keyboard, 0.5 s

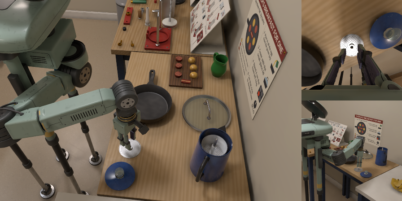R -73 806 518, 0 100 0, -60 0 -80, 32. Base. Camera 868, 1 75 66, 100 -1 0

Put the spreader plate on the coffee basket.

> f22
